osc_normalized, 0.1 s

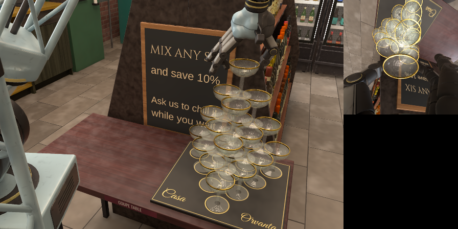R 525 -532 428, 28 -1 -96, 1 100 0, 81, tips 0 -54 176, 30 95 176, 0 50 178, -30 103 174. Base. Camera -348 -346 721, 88 3 -48, 4 -100 2

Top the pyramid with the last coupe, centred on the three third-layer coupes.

[0.000, 0.000, 0.000, 0.000, 0.000, 0.000, -0.08, 0.000, -0.008, 0.001, 0.000, 0.000, 0.000, 0.000, 0.000, 0.000, 0.000, -0.006, 0.000, 0.000, 0.000, 0.000]
